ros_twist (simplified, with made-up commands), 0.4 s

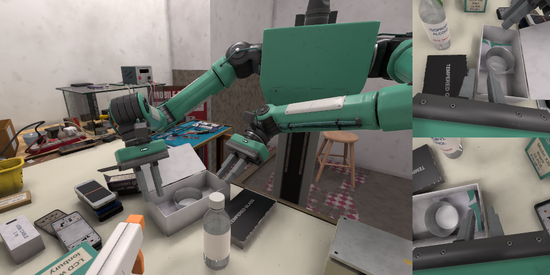R 606 -316 84, 22 38 -90, 87 -49 1, 22. L 477 -180 90, 69 -41 -60, -50 -86 1, 22. Camera 934 -33 376, -86 -38 -35, -40 92 -2

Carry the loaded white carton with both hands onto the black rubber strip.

right_twist: {linear: {x: 0.010, y: 0.019, z: -0.087}, angular: {x: -0.01, y: 0.02, z: 0.03}}
right_gripper: {position: 0.022}
left_twist: {linear: {x: 0.022, y: -0.006, z: -0.075}, angular: {x: 0.00, y: 0.00, z: 0.05}}
left_gripper: {position: 0.022}
